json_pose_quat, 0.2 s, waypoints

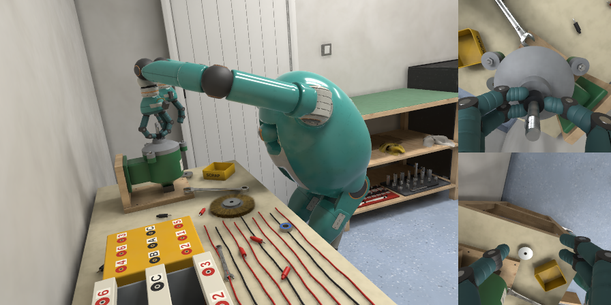R 487 -261 1015, -1 -1 -100, -93 -37 1, 68, tips 0 -43 145, 12 42 147, -12 41 146. L 567 5 1017, 0 0 -100, 86 51 0, 15, tips 0 18 129, 12 -15 131, -12 -14 131. Base. Camera 631 1170 1282, -25 -92 -29, -95 29 -12
{"right": {"position": [0.487, -0.261, 1.015], "rotation": [0.005, 0.827, -0.562, -0.003], "gripper": 0.068, "thumb": [0.000, -0.043, 0.145], "index": [0.012, 0.042, 0.147], "middle": [-0.012, 0.041, 0.146]}, "left": {"position": [0.567, 0.005, 1.017], "rotation": [0.001, -0.497, -0.868, 0.002], "gripper": 0.015, "thumb": [0.000, 0.018, 0.129], "index": [0.012, -0.015, 0.131], "middle": [-0.012, -0.014, 0.131]}, "base": [0.000, 0.000, 0.000]}

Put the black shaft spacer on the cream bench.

{"right": {"thumb": [0.000, -0.044, 0.145], "index": [0.012, 0.043, 0.146], "middle": [-0.012, 0.042, 0.146]}, "left": {"position": [0.568, 0.005, 1.021], "gripper": 0.000, "thumb": [0.000, 0.014, 0.127], "index": [0.012, -0.009, 0.128], "middle": [-0.012, -0.008, 0.128]}}
